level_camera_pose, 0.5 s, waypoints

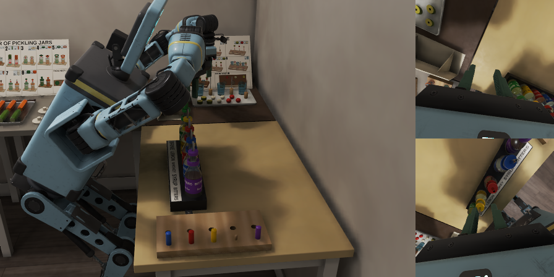R -53 557 1399, -1 100 1, -62 0 -78, 29. L 1 601 1788, 0 100 -1, 33 -1 -94, 42. Base. Camera 861, 0 46 89, 100 -1 0
R487639600499600501438500422029 L500650697500600499533499406042 B500500500

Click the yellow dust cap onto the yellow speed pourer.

R492644569499600500438500422029
